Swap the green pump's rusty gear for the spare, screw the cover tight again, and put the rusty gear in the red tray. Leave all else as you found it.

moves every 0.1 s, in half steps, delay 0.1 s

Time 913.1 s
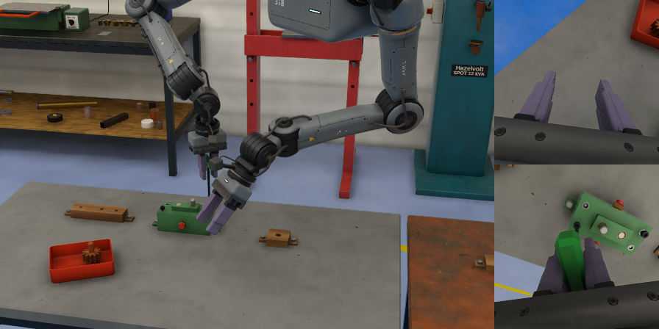C524 R473704682500600500413500451022e430595732 L475699605443577473458500591052e591639641

R500498500500416500500
R500500500500440500500
R500504500500468500500
R498506499
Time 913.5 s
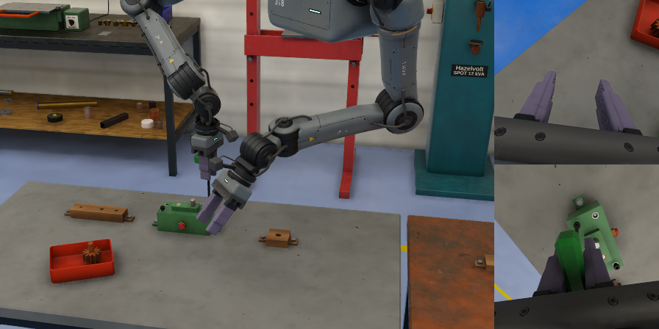C524 R473704682500600500459500409022e427592727 L475699605443577473458500591052e591639641

R499508502
R499506502
R500504500
hold
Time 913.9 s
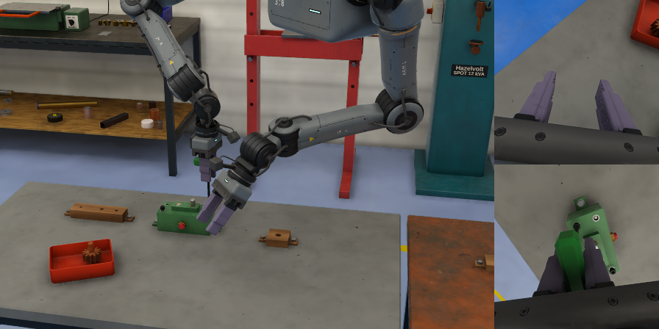C524 R472705682500600500463500407022e428592727 L475699605443578473458500591052e591639641

hold
hold
R500498500500522500500
R498498499500548500500
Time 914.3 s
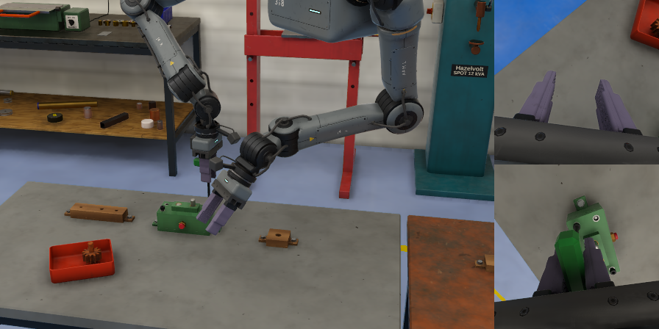C524 R473705682500600500463500407022e428593727 L475699605443577473458500591052e591639641

R500500500500574500500
R500500500500594500500
R500500500500604500500e510514522
R500500500500606500500
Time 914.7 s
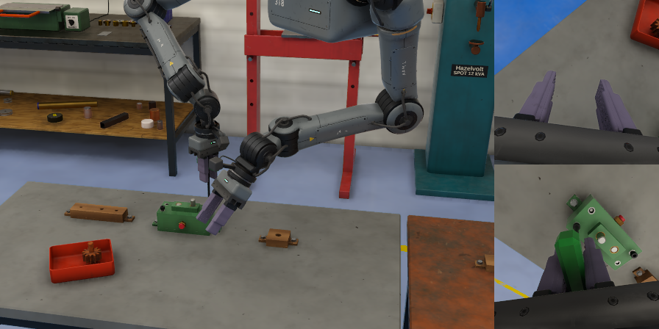C524 R472705682500600500421500439022e430596731 L475699605443577473458500591052e591639641

R500500500500604500500
R500500500500604500500
R500500500500604500500
R500500500500604500500
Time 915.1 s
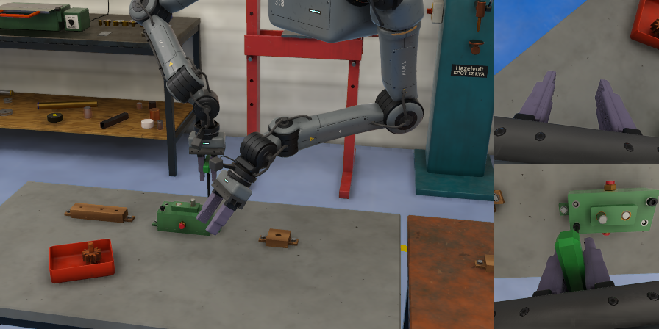C524 R472705682500600500401500516022e433599736 L475699605443578473458500591052e591639641

R500500500500604500500e510510518
R500500500500606500500
R498500499500606500500
R500500500499604502500
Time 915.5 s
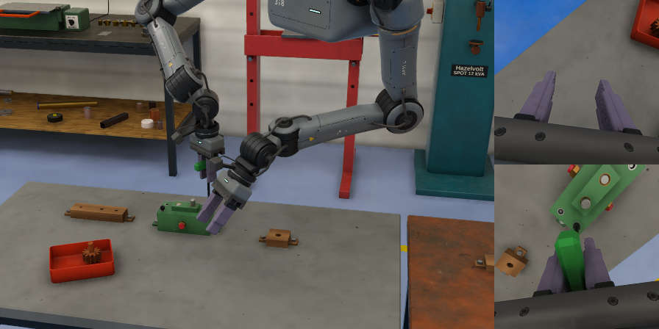C524 R472705682500600500443500582022e436602740 L475699605443578473458500591052e591639641

R500500500499604502500
R498500499500604500500e512512512
R498500499500604500500
R498500499500606500500
